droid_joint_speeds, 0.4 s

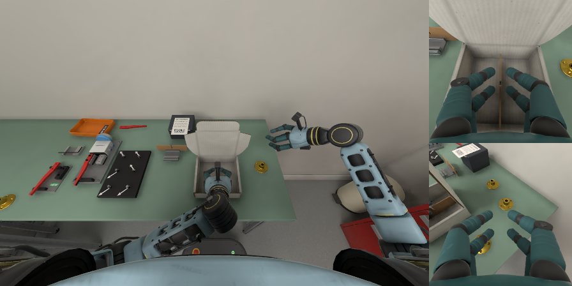R joints 3 45 2 115 76 -69 57, 502 -239 987, 49 59 -64, 77 -64 0, 23, tips 19 -20 131, 19 20 131, -19 20 131, -19 -20 131. L joints 4 9 -66 122 -37 -92 149, 375 -12 913, 76 1 -65, 2 -100 1, 16, tips 19 16 131, 19 -16 131, -19 -17 131, -19 17 131. Torso joints 739. Base. Head 0 52. Camera 127 -2 1432, 61 0 -79, 0 -100 0

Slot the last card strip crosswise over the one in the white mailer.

[0.01, 0.00, -0.01, 0.00, 0.00, 0.00, 0.00, 0.79, 0.000, 0.000, 0.000, 0.000, 0.000, 0.000, 0.000, 0.000, 0.000, 0.000, 0.000, 0.000, 0.20, -0.04, 0.42, 0.35, 0.89, -0.25, -0.78, 0.85, 0.000, 0.000, 0.000, 0.000, 0.000, 0.000, 0.000, 0.000, 0.000, 0.000, -0.003, 0.000, 0.000, 0.000, 0.000, 0.000, 0.00, 0.00]
